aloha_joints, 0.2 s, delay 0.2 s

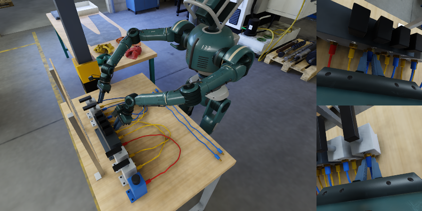R joints 87 44 -110 71 -91 36 -146, 653 -285 87, 51 19 -84, 0 -98 -22, 14. L joints 85 4 -108 56 -108 46 -111, 655 -25 86, 51 -19 -84, -1 -98 21, 14. Torso joints 473. Base. Camera 796 648 870, -38 -60 -70, -83 55 -2
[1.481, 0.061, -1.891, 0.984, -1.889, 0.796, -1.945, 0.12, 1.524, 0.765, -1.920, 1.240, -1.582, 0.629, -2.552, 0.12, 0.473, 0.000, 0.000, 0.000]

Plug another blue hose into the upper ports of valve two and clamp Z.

[1.481, 0.061, -1.885, 0.976, -1.871, 0.803, -1.964, 0.22, 1.525, 0.764, -1.916, 1.234, -1.567, 0.643, -2.565, 0.22, 0.473, 0.000, 0.000, 0.000]
